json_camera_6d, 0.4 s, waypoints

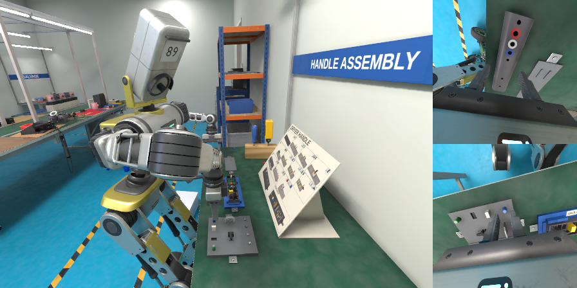R -4 243 712, 4 94 35, 0 -35 94, 24. L -22 60 1209, 4 99 12, 100 -3 -3, 62. Base. Camera 524, -4 -94 -35
{"right": {"position": [-0.004, 0.243, 0.712], "rotation": [-0.999, 0.042, 0.015, -0.001, -0.350, 0.937], "gripper": 0.024}, "left": {"position": [-0.022, 0.060, 1.209], "rotation": [0.029, -0.119, 0.993, 0.999, -0.033, -0.033], "gripper": 0.062}, "base": [0.000, 0.000, 0.000]}

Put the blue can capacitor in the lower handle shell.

{"right": {"position": [-0.001, 0.259, 0.718], "rotation": [-1.000, 0.025, 0.008, -0.001, -0.356, 0.934], "gripper": 0.024}, "left": {"position": [-0.022, 0.060, 1.209], "rotation": [0.029, -0.119, 0.993, 0.999, -0.033, -0.033], "gripper": 0.062}, "base": [0.000, 0.000, 0.000]}
